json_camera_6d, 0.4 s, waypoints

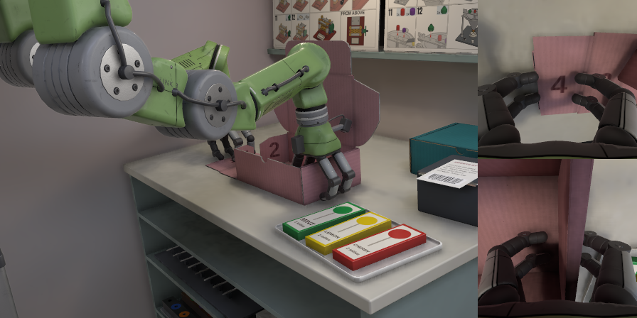R 166 72 1046, 18 94 29, 55 15 -82, 26, tips 19 -21 131, 18 21 131, -18 21 131, -18 -18 129. L -10 2 1331, 20 96 17, 53 4 -85, 50, tips 18 31 131, 18 -34 131, -18 -35 131, -18 31 130. Base. Camera 1273, -12 -95 -29
{"right": {"position": [0.166, 0.072, 1.046], "rotation": [0.813, -0.309, 0.494, 0.554, 0.147, -0.820], "gripper": 0.026, "thumb": [0.019, -0.021, 0.131], "index": [0.018, 0.021, 0.131], "middle": [-0.018, 0.021, 0.131], "ring": [-0.018, -0.018, 0.129]}, "left": {"position": [-0.010, 0.002, 1.331], "rotation": [0.823, -0.263, 0.503, 0.530, 0.038, -0.847], "gripper": 0.050, "thumb": [0.018, 0.031, 0.131], "index": [0.018, -0.034, 0.131], "middle": [-0.018, -0.035, 0.131], "ring": [-0.018, 0.031, 0.130]}, "base": [0.000, 0.000, 0.000]}

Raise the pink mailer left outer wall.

{"right": {"position": [0.167, 0.087, 1.048], "rotation": [0.813, -0.305, 0.495, 0.550, 0.125, -0.826], "gripper": 0.031, "thumb": [0.019, -0.026, 0.135], "index": [0.018, 0.021, 0.131], "middle": [-0.018, 0.021, 0.130], "ring": [-0.018, -0.036, 0.139]}, "left": {"position": [-0.005, -0.005, 1.321], "rotation": [0.824, -0.258, 0.504, 0.528, 0.032, -0.848], "gripper": 0.037, "thumb": [0.018, 0.032, 0.131], "index": [0.018, -0.029, 0.130], "middle": [-0.018, -0.029, 0.130], "ring": [-0.018, 0.031, 0.130]}, "base": [0.000, 0.000, 0.000]}
